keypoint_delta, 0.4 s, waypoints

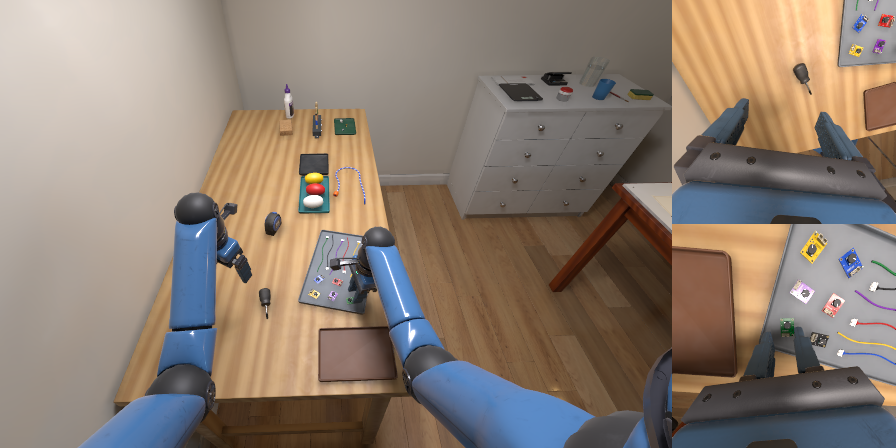R 57 804 504, -20 98 -3, -29 -3 96, 30. L -265 651 481, 1 99 13, 89 5 -44, 94. Camera 856, 0 72 70, 100 0 0

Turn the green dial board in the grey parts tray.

R494511505492499498507502502 L500500500
